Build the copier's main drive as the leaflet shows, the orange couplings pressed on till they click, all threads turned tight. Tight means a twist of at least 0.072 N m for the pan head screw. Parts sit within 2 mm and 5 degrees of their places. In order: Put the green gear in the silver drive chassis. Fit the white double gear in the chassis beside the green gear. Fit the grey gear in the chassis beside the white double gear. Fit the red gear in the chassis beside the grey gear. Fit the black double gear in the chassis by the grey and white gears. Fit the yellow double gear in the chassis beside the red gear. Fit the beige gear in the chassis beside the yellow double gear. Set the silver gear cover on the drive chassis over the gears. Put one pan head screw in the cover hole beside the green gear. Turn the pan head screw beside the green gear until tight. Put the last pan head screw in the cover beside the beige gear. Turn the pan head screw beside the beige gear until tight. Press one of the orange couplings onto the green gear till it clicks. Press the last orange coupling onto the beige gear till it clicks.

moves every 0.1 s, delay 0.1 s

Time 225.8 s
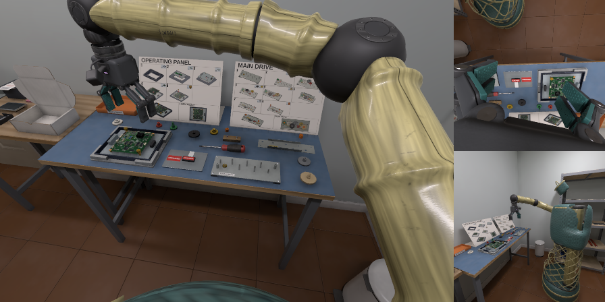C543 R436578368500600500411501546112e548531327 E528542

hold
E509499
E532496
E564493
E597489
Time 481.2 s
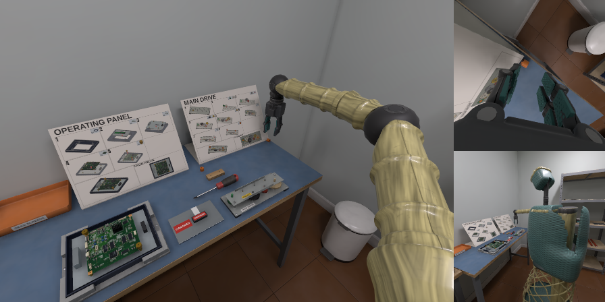C536 R558634477500600501576500435044e607568367 E480535

R500500500500536500500
R500499500500536500500
R500498500500536501500
R501499500499536501500
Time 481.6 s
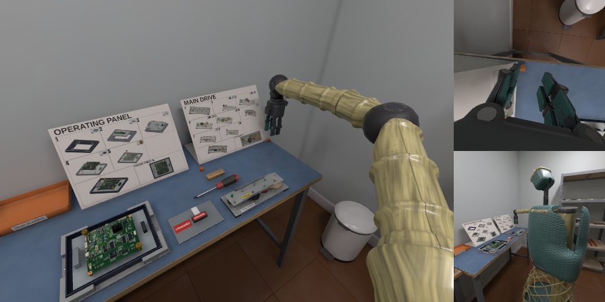C536 R558635478501600501531500405044e606567367 E480535

R501500500499536500500
R500500500500536500500e499501501
R500499500500536500500
R501499500499535500500
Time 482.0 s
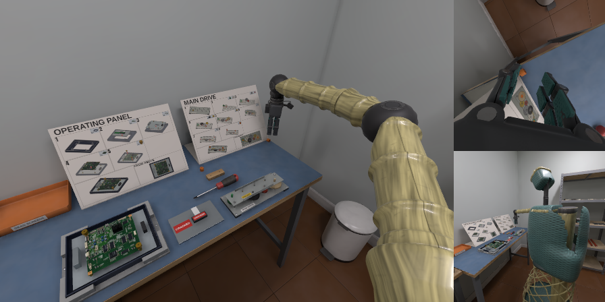C536 R559635478501600500476500403044e605567367 E480535

R500499500499531500500
R500501500500527500500
R501503501500520500500
R501506501500513500500
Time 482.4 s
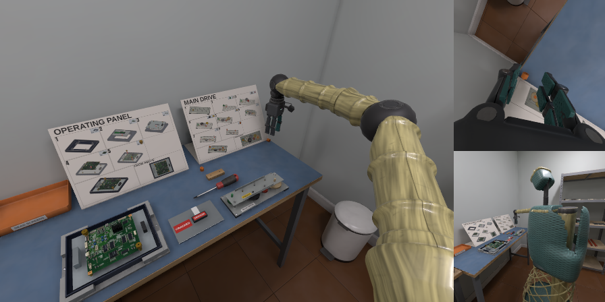C536 R559635478501600499433500426044e604566368 E480535

R500510500500506500500
R499511500
R499506500
hold
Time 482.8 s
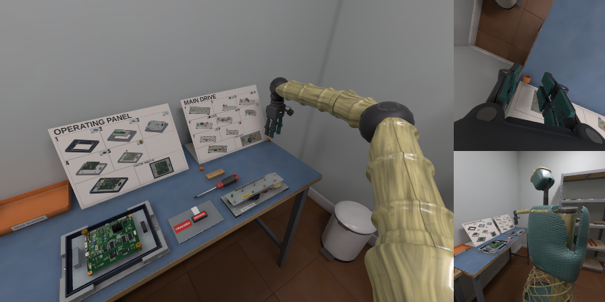C536 R560639479501600499425500434044e604567368 E480535

hold
hold
R500499499
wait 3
R499506500500501500488
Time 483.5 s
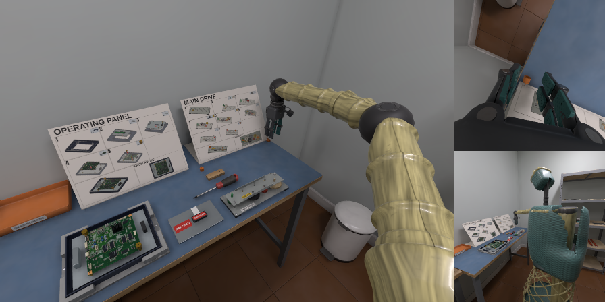C536 R560639479501600499425500434044e604568368 E480535

R499513500
R500516500
R500515500500501500500
R499512500
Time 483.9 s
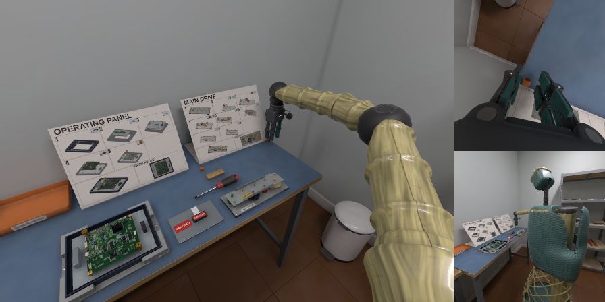C536 R560644479501600499424500435032e603570369 E480535

R499511499
R500510499
R500509500
R499505500
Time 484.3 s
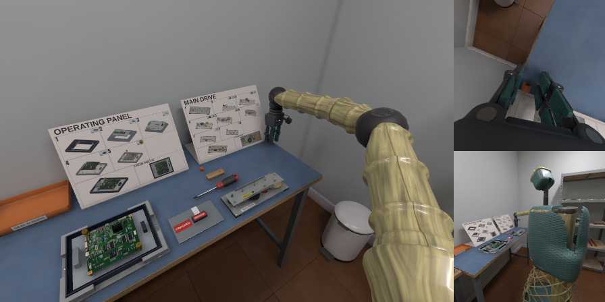C536 R560650479501600499424500435032e603572369 E480535

hold
R500499499
R500499499500500499468
hold
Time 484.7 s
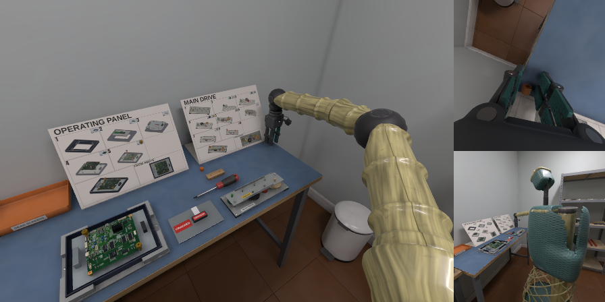C536 R560651479501600499424500435032e603573369 E480535

hold
hold
hold
hold
R499493496
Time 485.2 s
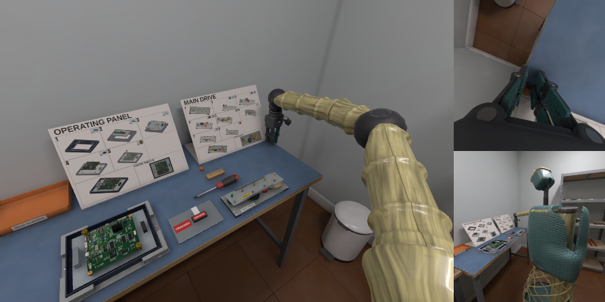C536 R560651479501600499424500435017e603572369 E480535

R498488491500499500500
R495488485500496501500
R491493481500493500500e517498491
R486497477500491500500
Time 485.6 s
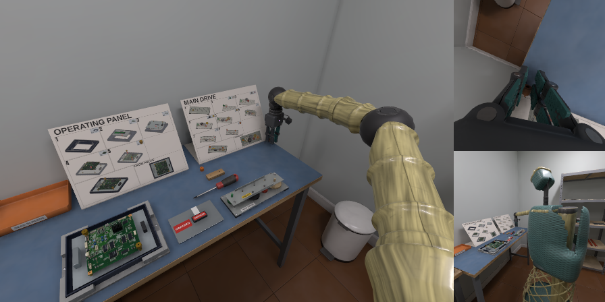C536 R559648476501600499426500433017e606570367 E480535

R482499473499488500500
R480499471499487500500
R479499470499487500500
R480499470500487501500
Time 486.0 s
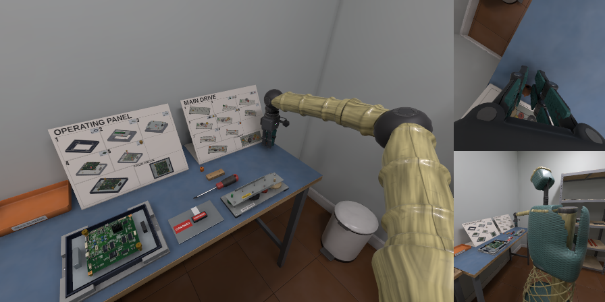C536 R552647464502600499438501422017e613569364 E480535

R480499471500487501500
R481500472499488500500
R482500474499489500500
R487500482499491500500
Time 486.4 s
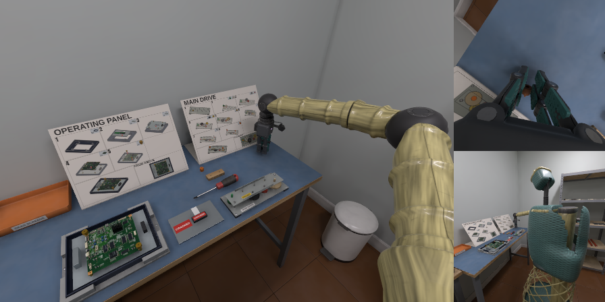C536 R543648452501600500454501411017e618568361 E480535

R493501489499494500500
R496504494499497501500
R497507495
R498508497
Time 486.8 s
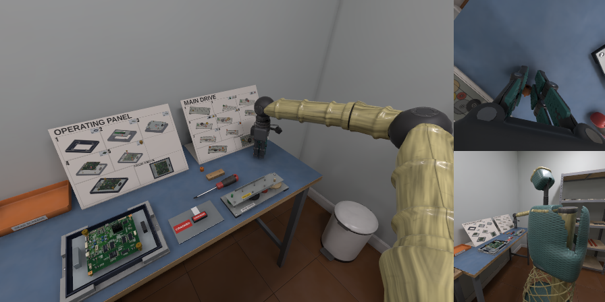C536 R539649446501600499463499407017e620568360 E480535

R499507498
R499504499
hold
hold
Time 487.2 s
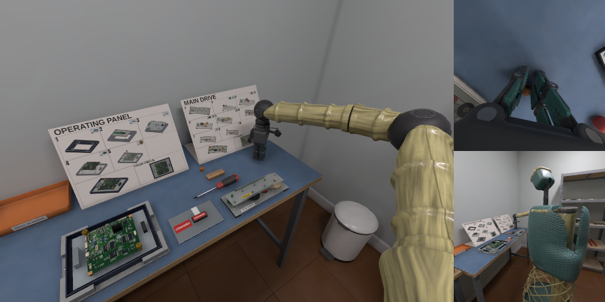C536 R539652445501600499463499407017e620569360 E480535

R499500500500500500513
hold
hold
R500499499
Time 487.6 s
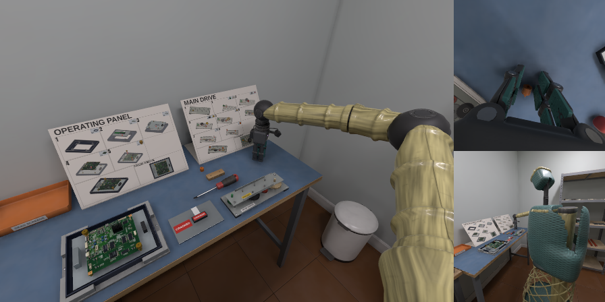C536 R539652445501600499463499407030e620569360 E480535

hold
hold
hold
R500491500
R499483500500499499508
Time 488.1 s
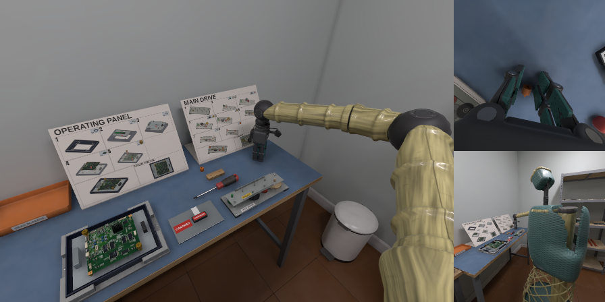C536 R539652445501600499463499407030e620569360 E480535

R498481499501492500500
R497485500501484500500e501498499
R498491501500475500500e499502501
R497496501500468500500e498503502
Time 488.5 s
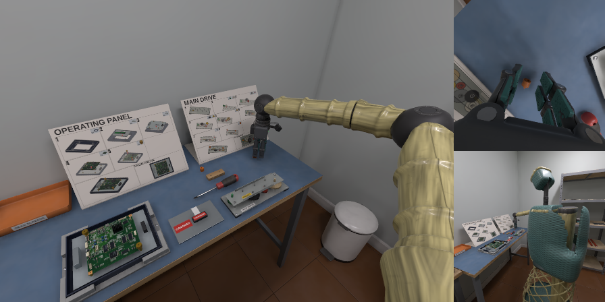C536 R539645445501600500475500403038e620566360 E480535

R496498501500465500500
R496498500500465500500
R496498500500465500500
R496498501500464500500
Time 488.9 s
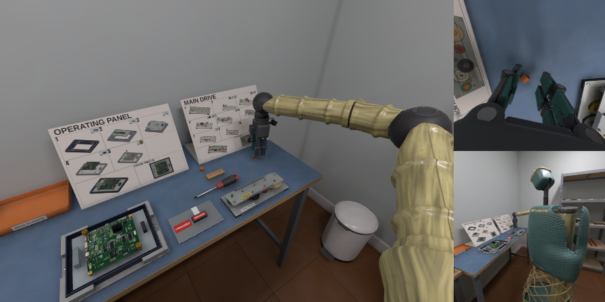C536 R537643446501600499526499403038e619567360 E480535

R496498501500464500500
R496499501500464500500
R496499501500465500500e498505502
R496498501500465500500
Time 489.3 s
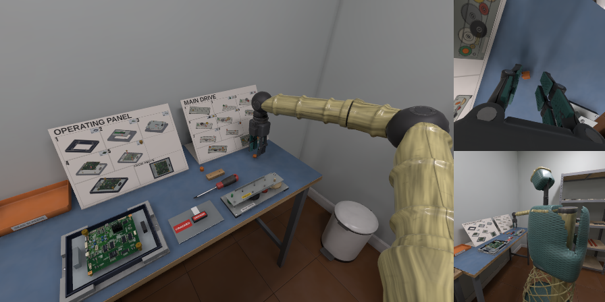C536 R536643446501600499573499432038e618567361 E480535

R497499501500464500500
R496499501501464500500
R496500500501465500500
R496500501500465500500
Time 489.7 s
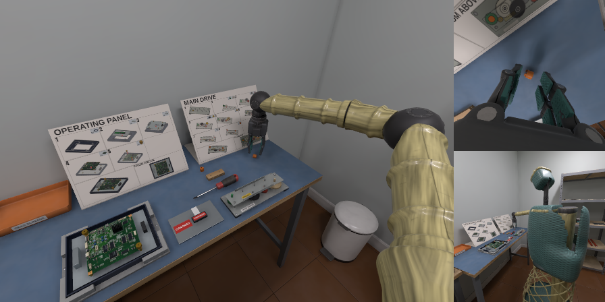C536 R534643447501600499598499480038e617568362 E480535

R496500501500464500500
R496499501500464500500e499506501
R497499501500465500500e499505501
R497500501500465500500
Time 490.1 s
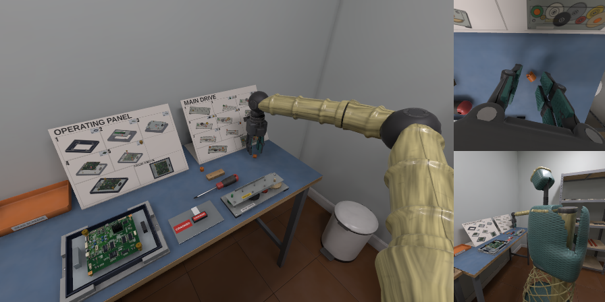C536 R533643447501600499594500534038e616569362 E480535

R496500500500465500500
R496500500500465500500
R497500501500469500500
R497500500500475500500
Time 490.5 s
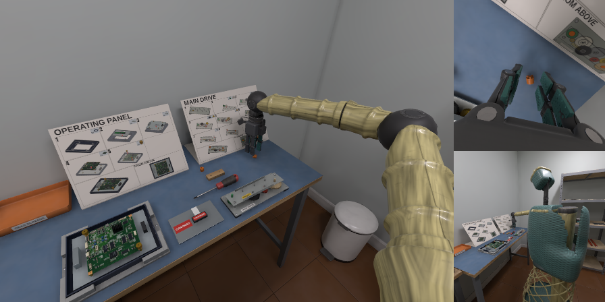C536 R531643448501600499563500577038e615570363 E480535

R498500500500482500500
R498499500500488500500
hold
hold
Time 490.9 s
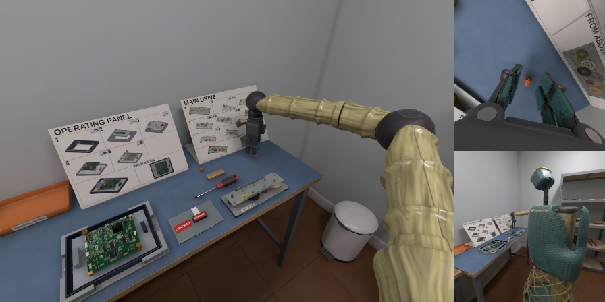C536 R531643448501600499538501593038e614570364 E480535

R500499500500500500500
hold
hold
R499500499
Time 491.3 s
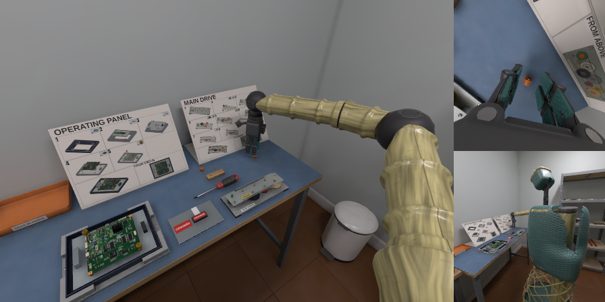C536 R531643448500600499537501593038e614570364 E480535

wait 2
R499505500500500499494
R498511499500501499500
R498513499e500510501
R499512500e500510501
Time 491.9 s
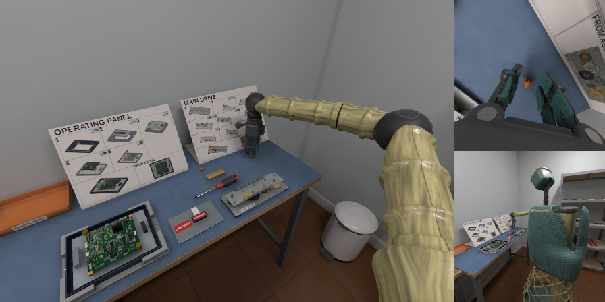C536 R530646448501600499537501593038e613571364 E480535

R500511500e500505500
R499508500
R499504499
hold
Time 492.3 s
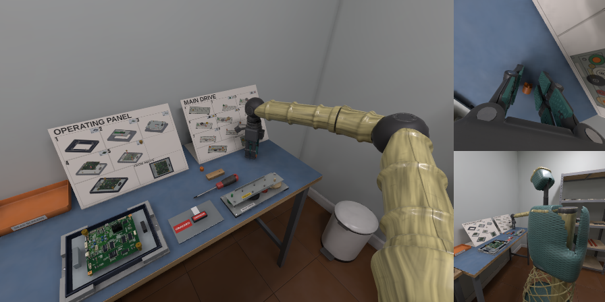C536 R530650448501600499538501593032e613573364 E480535

R500500500
R500500500500500500468
hold
hold
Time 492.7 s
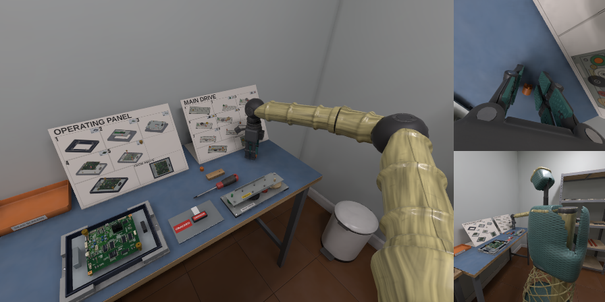C536 R530651448501600499538501593029e613574364 E480535

hold
hold
hold
R500497500501502502500
R500495500502504504500
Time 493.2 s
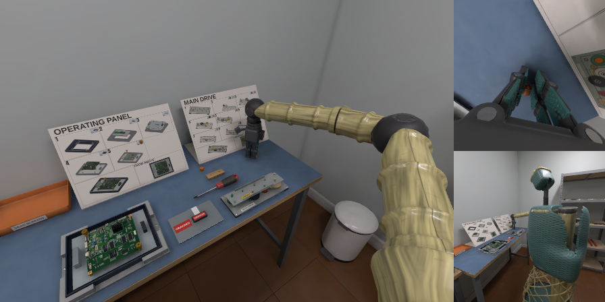C536 R530651448501600499538501593017e613574364 E480535

R501493499504507507500
R501493500505509510500
R502494500506511512500
R503496499507511512500
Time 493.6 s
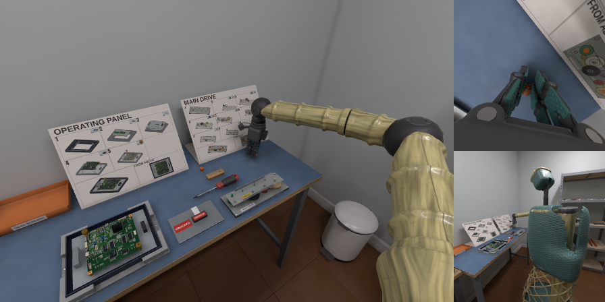C536 R531648448489599506549500587017e619574361 E480535

R503497499508511511500
R502497500508512511500
R502498499508512511500
R502499499509511510500
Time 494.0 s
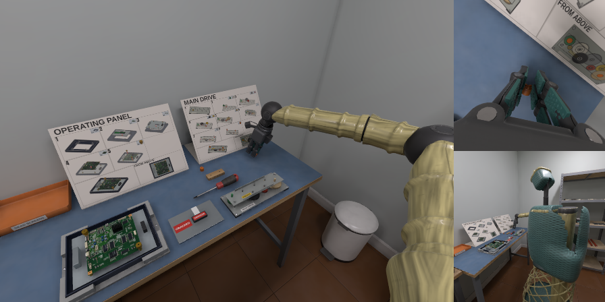C536 R532647448475595520564500577017e630576354 E480535

R502499498510511509500
R502498498511512509500
R502498498511512509500
R502498498510511509500
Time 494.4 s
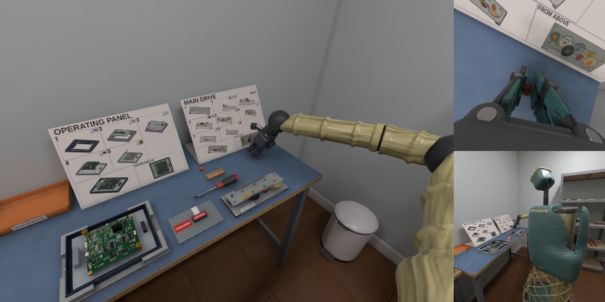C536 R533647448468586540576499564017e639578346 E480535

R502499498511511508500
R502500498511511507500
R501500497512511507500
R501500497512511506500
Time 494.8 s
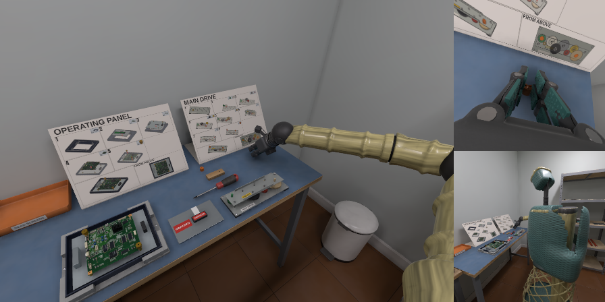C536 R534647447467574558586499550017e645581341 E480535

R500501497512511505500
R500500497512511505500
R500500497510509505500
R501500498508507504500
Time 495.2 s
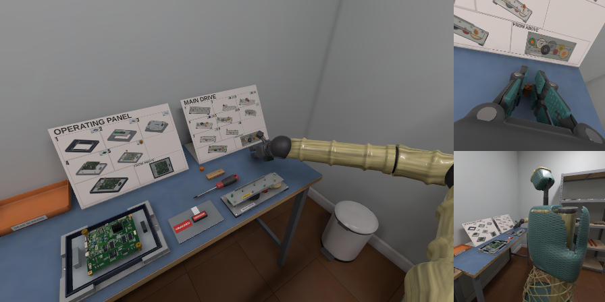C536 R534647446472560575594499535017e648585338 E480535

R500500499506505502500
R499501499504504501500
R499502499503503501500
R500502499502502500500
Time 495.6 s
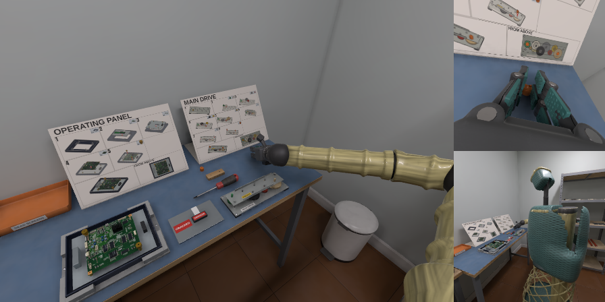C536 R534647446476553582596500528017e648588337 E480535

R500502499502502500500
R499501499502502501500
hold
R500500500501501500500
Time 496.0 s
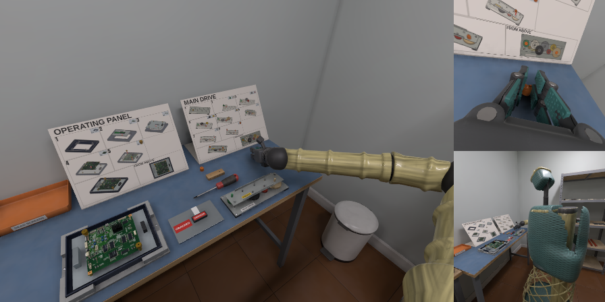C536 R534648445478550584597500526017e648589338 E480535

hold
hold
hold
R499499499500500500521
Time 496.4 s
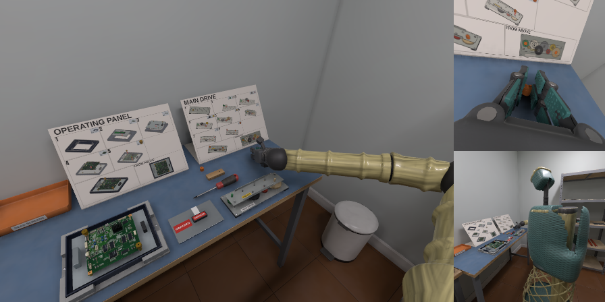C536 R534648446478549584597500525017e647590338 E480535

hold
hold
hold
hold
